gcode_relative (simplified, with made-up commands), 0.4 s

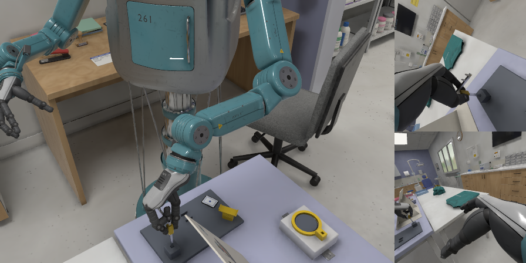R 427 -255 1024, 16 81 -57, 99 -15 6, 96, tips 15 -12 123, 21 106 124, 4 106 125. L 585 173 926, 19 26 -95, -80 60 0, 1, tips 16 -34 124, 17 -57 126, 6 -44 70. Base. Camera 1041 377 1594, -75 -22 -63, -27 96 -1

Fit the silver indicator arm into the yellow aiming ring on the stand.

T2 G91 G1 X-3.0 Y6.7 Z38.6 A0.0 B0.0 C0.0 S0.0
T2 M100 (index) 0.3 1.1 -0.1
T2 M100 (middle) 0.0 -0.1 -2.6
